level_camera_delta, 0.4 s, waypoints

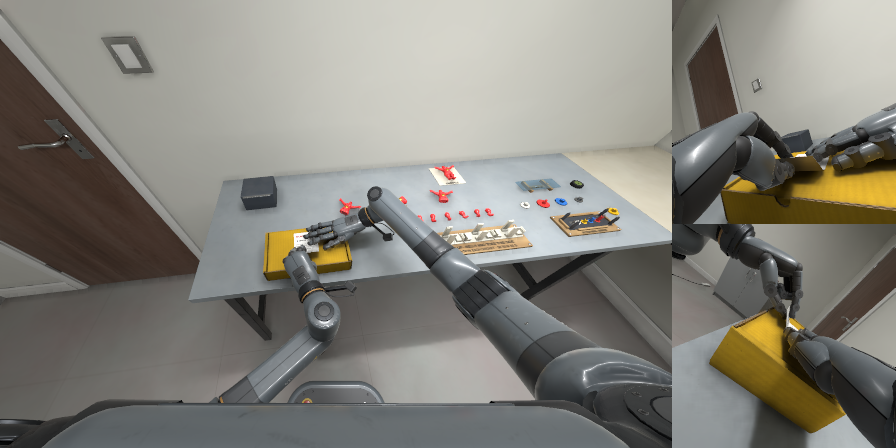R 1 638 440, -30 95 -3, -94 -30 -14, 32, tips 58 103 74, 34 146 92, 6 158 96, -22 148 92. L -98 568 362, -13 65 75, 57 67 -48, 0, tips 17 -39 123, 24 -52 124, 6 -44 67, -13 -42 60. Base. Head 0 50. Camera 645, 0 77 64, 100 0 0

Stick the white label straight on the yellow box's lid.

R503508499500500495484t500500500i499495507m500490511r501493508 L497494500t500503499i500497499m500500500r500500500 B500500500
